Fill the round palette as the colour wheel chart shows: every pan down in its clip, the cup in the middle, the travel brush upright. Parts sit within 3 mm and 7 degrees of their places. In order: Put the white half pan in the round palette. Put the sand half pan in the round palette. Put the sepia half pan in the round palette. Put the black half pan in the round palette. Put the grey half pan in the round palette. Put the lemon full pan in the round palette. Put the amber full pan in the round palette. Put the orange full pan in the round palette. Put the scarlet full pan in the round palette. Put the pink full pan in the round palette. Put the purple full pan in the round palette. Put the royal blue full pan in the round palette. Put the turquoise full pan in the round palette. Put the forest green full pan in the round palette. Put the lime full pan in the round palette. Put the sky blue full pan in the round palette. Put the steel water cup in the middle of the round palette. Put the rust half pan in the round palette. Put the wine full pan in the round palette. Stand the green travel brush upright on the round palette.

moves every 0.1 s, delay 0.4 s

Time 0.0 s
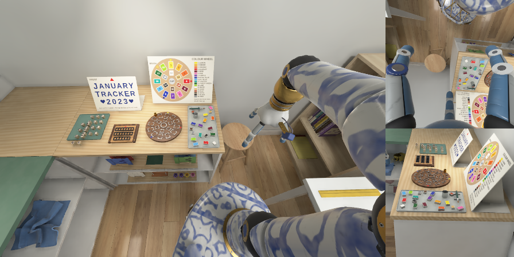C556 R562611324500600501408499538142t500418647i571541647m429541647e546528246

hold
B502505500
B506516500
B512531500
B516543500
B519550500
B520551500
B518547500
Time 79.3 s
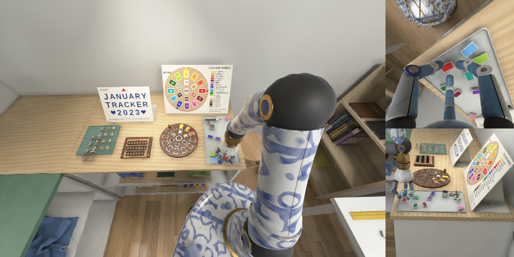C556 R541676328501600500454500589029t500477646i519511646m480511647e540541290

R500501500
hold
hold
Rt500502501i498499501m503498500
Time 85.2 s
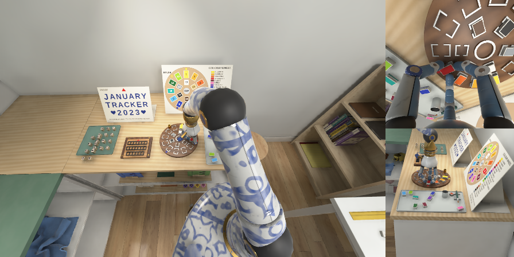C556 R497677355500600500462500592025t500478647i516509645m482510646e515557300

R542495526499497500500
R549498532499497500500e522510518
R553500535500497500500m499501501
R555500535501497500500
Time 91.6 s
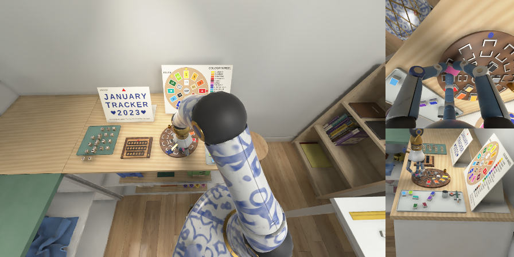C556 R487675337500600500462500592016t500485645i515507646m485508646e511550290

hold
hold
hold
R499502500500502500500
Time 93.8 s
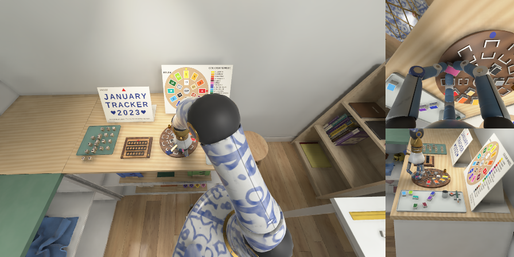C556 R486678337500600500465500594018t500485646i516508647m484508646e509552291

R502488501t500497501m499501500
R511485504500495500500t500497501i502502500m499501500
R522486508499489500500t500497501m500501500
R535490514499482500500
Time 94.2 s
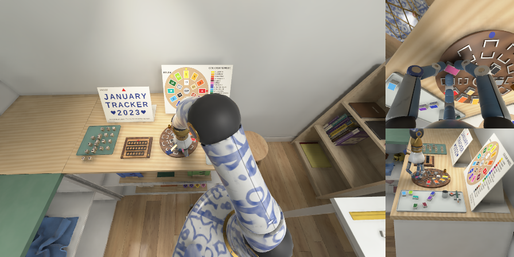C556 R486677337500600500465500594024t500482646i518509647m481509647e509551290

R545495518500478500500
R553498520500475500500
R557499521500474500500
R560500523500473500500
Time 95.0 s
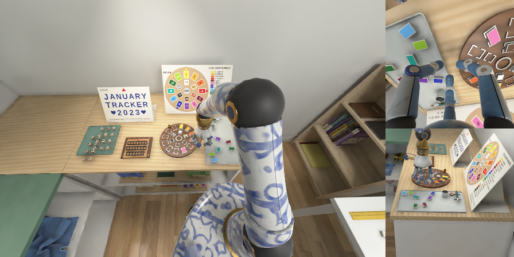C556 R514670348499600500427500568029t500478647i520511647m480511647e527547295

R517511507500491499500
R507509503501496500500
R502505501501498500500
hold
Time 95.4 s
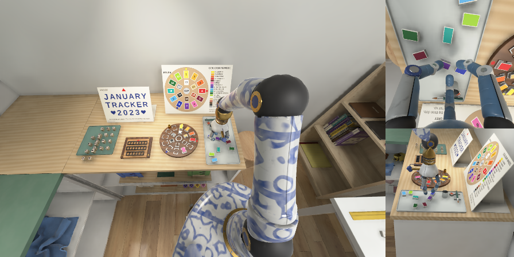C556 R535672356499600500409500541029t500477647i520511647m480511647e541549301

R500501500
hold
hold
hold
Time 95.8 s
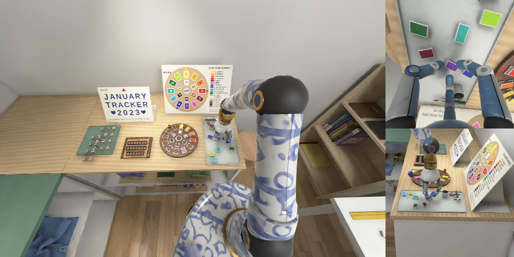C556 R537676357500600500406500535029t500477647i520511647m480511647e544552304

R500505500
R501510500500501500500
R501511500
R500507500
hold
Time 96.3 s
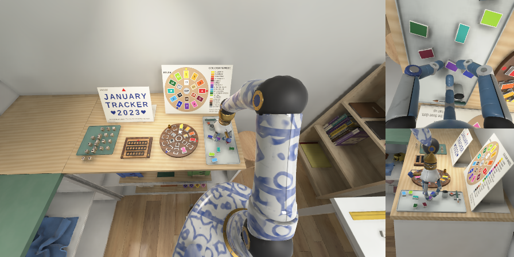C556 R538676357500600500406500535029t500477647i520511647m480511647e544552304

R500501500
hold
R500500500
Rt500503500i497498500m502499500
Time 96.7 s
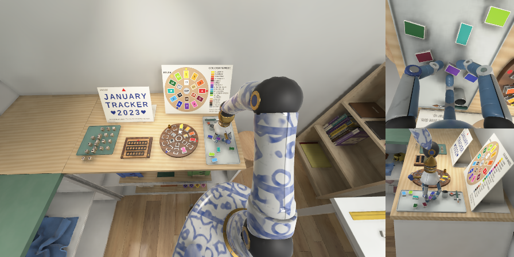C556 R538680358500600500407500536029t500477647i520511647m480511647e544554306

Rt500505500i495497500m504498500
Rt500505500i495497500m504498500
Rt500505500i495497500m504498500
Rt500501499i497499498m502499499
Rt500503498i493497496m506497497
R500499500t500505497i491495495m509495495
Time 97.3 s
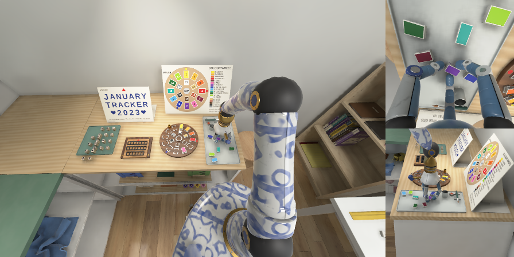C556 R538680358500600500407500536025t500480647i518510647m482510647e544554306

R500493500
R499486499500501500500i492496496e496493492
R492481497500507500500i492497496
R483480494500514500500
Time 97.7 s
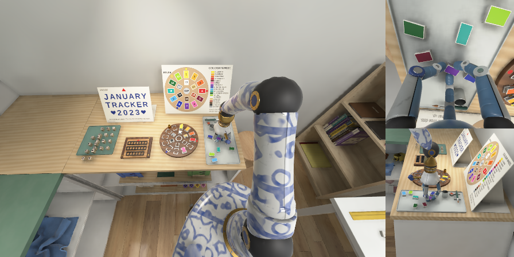C556 R538680358500600500407500536019t500484646i515508646m484509647e544554306

R470484490500522500500m508497496
R458490485499528500500
R448495483499532499500
R443498481500534499500
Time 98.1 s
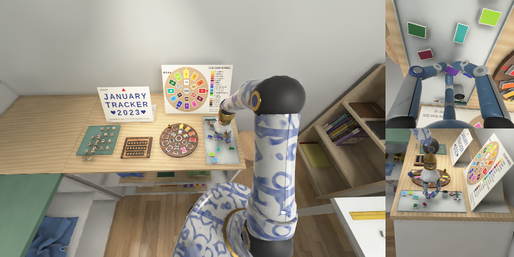C556 R536675357500600500408500539017t500484645i515507646m484508646e542551303

R442500480500534500500
R441500480500535500500
R441500481500535500500
R442500481500534500500
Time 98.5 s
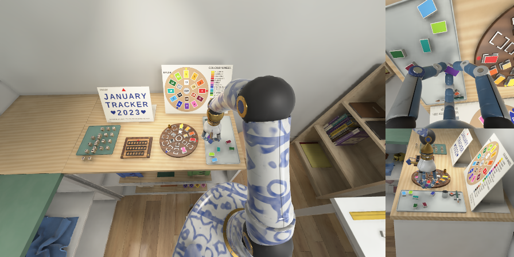C556 R520670351500600500429500571017t500484645i515507646m484508646e531548297

R450501483500530500500
R459503486500525500500
R470504490501519501500
R481506493501512501500
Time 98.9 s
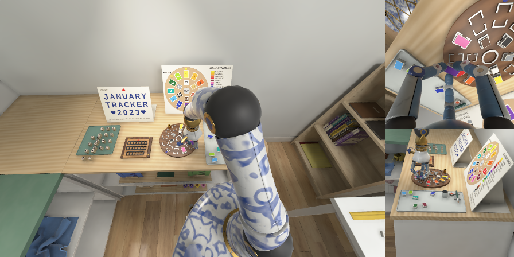C556 R495670343501600500472500596017t500484645i515507646m484508646e515548290

R491506496500506501500
R497506499
R500505500m508498497
R500504500
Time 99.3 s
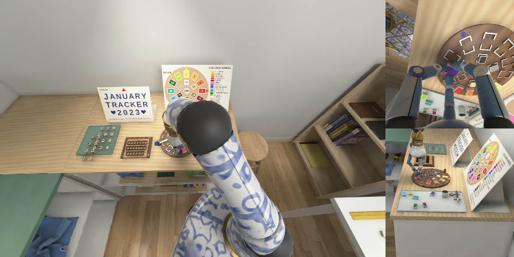C556 R478671337501600500508500600017t500484645i515507646m484508646e504551285

R500503500
hold
R501501500
hold
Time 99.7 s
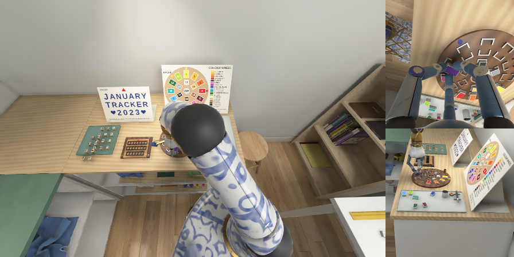C556 R475674336500600500514500599017t500484645i515507646m484508646e502553285

R500501500
Ri491498496
hold
hold
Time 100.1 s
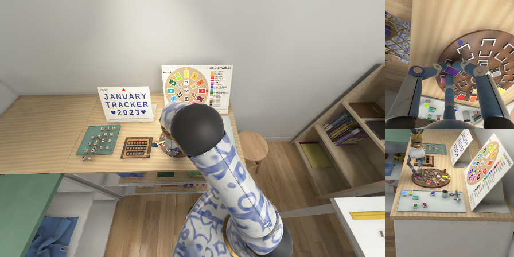C556 R475675336500600500514500599017t500485645i515507646m484508646e502553286

R500503499500501500500
R499505498500502500500
R499506499
R500505500
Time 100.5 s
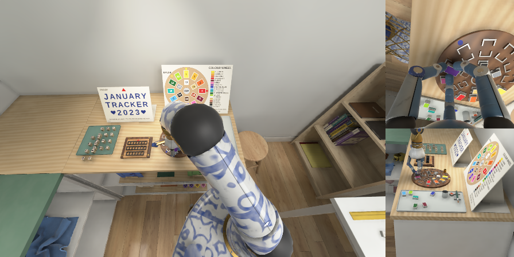C556 R475675336500600500514500599017t500485645i515508646m484508646e502554286

hold
R500501500
hold
hold
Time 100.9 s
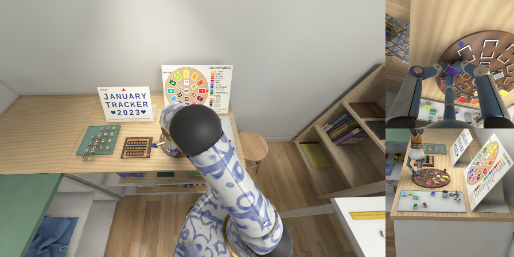C556 R475677336500600500515500599017t500485645i515508646m484508646e501554286

hold
Rt500502499i496499498m504499498
Rt500499500i499500500m501500500
Ri501500500m499500500
Rt500498500i502501500m498501500
R500500500t500498500
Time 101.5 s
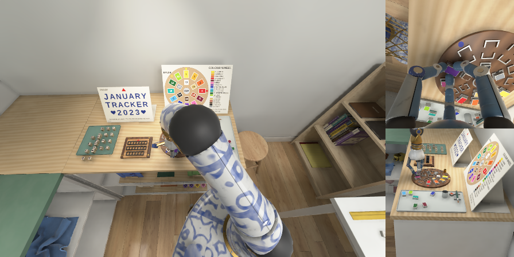C556 R475677336500600500515500599017t500485645i515508646m484508646e501555287

R500498500t500497500i502502500m497502500
R501493500t500498500m497502501
R502488501t500498500e501494493
R510486505500499500500t500498501i502501501
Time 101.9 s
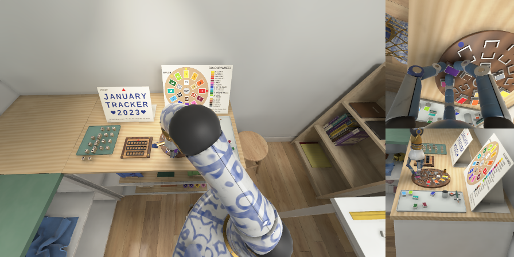C556 R475677336500600500515500599020t500483645i517508646m483509645e501555287

R520486511500496500500t500497501
R533490518500494500500i501501501
R543495523500492500500i501501500m500501500
R550498527500491500500
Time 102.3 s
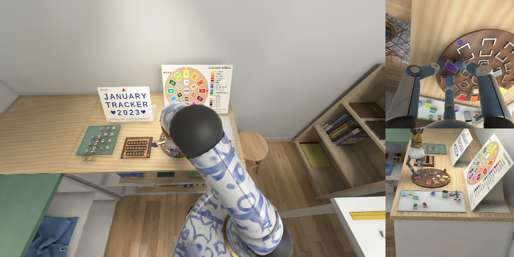C556 R475674336500600500515500599026t500480645i518510646m480510646e501553285

R555499529500491500500
R557499530500491499500
R555500529500491499500
R548503526500492500500
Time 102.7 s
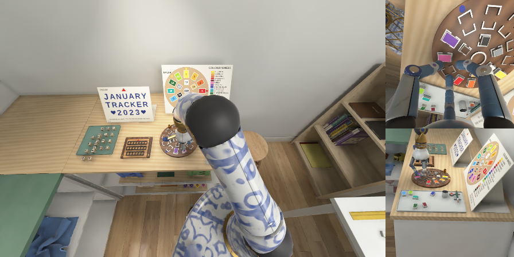C556 R490671344499600500506500600029t500478646i520511647m480511646e508551288

R539507521500493500500
R527510515500495500500
R516511509500497500500
R507509504
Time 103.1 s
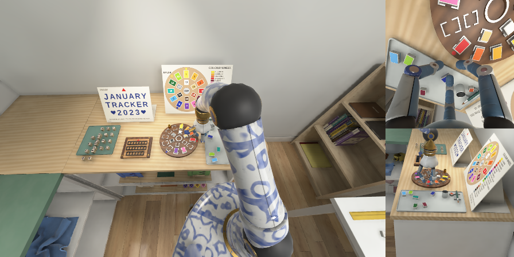C556 R513671356500600500493500600029t500477646i520511646m480511646e520551297

R502505501501499500500
hold
hold
R500501500
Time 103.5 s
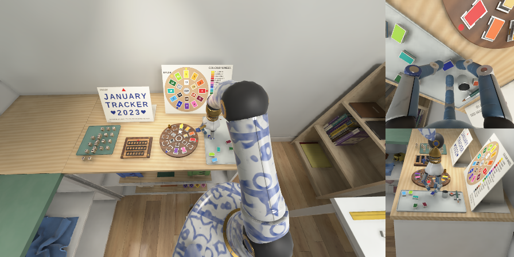C556 R523675362500600499486501599029t500477646i520511646m480511646e527555304

hold
hold
hold
R499504499
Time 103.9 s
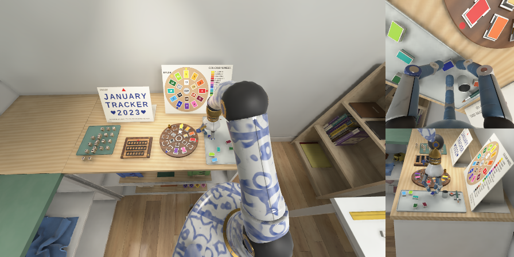C556 R523676362500600500486500599029t500477646i520511646m480511646e527556304

R499509499500499499500
R499510500
R500507500
hold
hold
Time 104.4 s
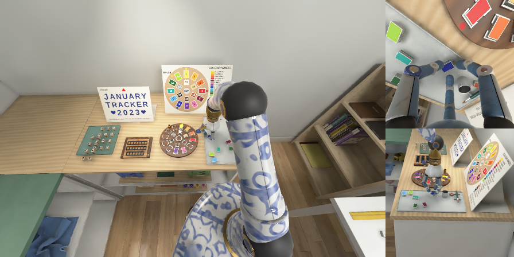C556 R523677362500600500486500599029t500477646i520511646m480511646e527556305

R500500500
hold
Rt500502500i498499500m501499500
Rt500505500i496498500m503498500
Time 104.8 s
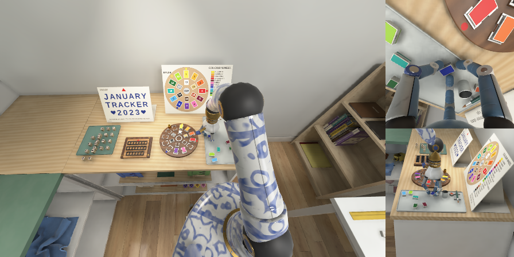C556 R523680362501600500485500599029t500477646i520511646m480511646e526558306

hold
Rt500505500i496498500m504498500
Rt500501500i496498500m504498500
Rt500502499i497498499m503498499
Rt500505497i494497496m507495496
Rt500507497i493496496m507495496
R500499500t500505498i496498498m505496497
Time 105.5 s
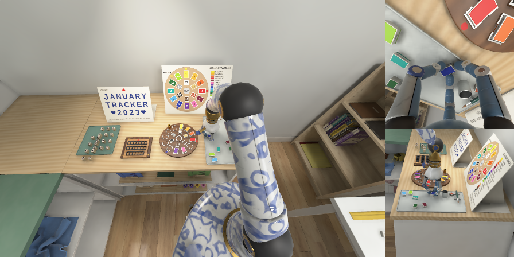C556 R523680362501600500485500599022t500482647i516509646m483510646e526558306

R500493500t500504498i498499499m504497498
R499486500500499500500
R493481497500493500500m504496498
R484480494500486500500
